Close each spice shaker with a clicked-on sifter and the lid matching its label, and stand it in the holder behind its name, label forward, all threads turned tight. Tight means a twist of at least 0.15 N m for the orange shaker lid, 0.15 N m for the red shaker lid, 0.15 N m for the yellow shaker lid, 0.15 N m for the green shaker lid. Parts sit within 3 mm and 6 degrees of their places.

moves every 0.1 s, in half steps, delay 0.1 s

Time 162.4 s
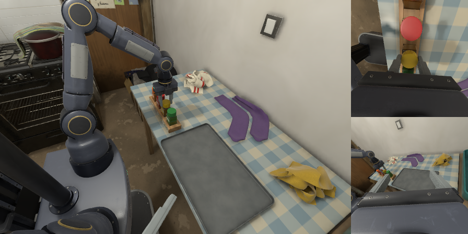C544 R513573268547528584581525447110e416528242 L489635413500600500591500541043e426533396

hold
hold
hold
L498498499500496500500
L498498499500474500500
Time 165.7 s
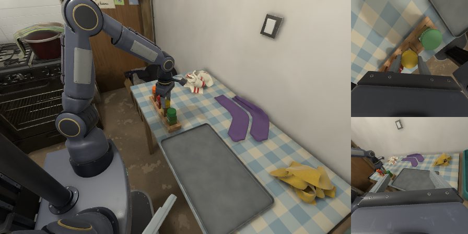C544 R513573268547528584581525447110e416528242 L489635413500600500457500410043e435529382

L497506501500552500490
L497510501500580500500
L497512501500598500500
L497512501500608500500
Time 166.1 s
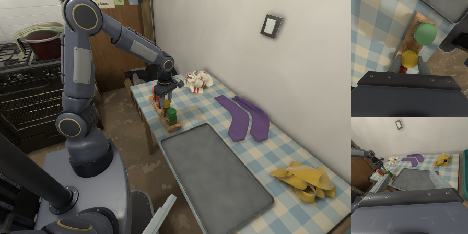C544 R512573267547528584581525447110e416528242 L489635413500600500429500430043e434529384

L497512501500610500500
L497512501500608500500
L497512501500612500500
L497512501500610500500
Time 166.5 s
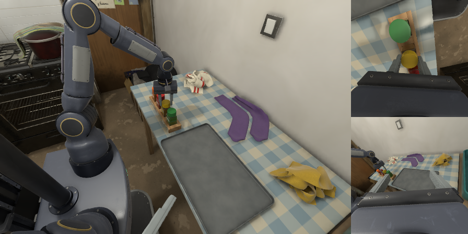C544 R512573267547528584581525447110e416528242 L489635413500600500400500501043e432530387

L497512501500610500500
L497512501500608500500
L497512501500608500500
L497512501500610500500
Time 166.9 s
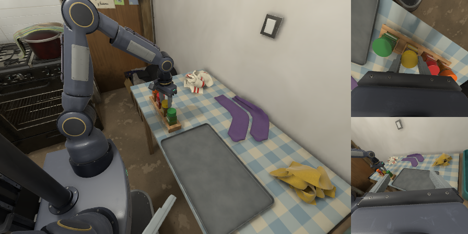C544 R512573267547528584581525447110e416528242 L489635413500600501430500572043e430531390

L497512501499610502500
L497512501499610502500
L497512501500612500500
L498512499500610500500
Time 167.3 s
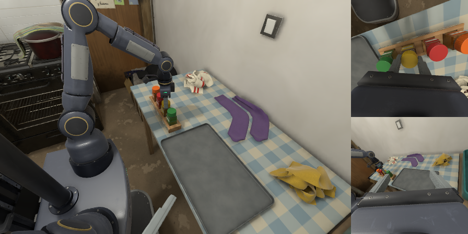C544 R512573267547528584581525447110e416528242 L489635413500600500502500600043e428532393

L498512499499610502500
L498512499499608502500
L498512499500610500500
L498512499500608500500
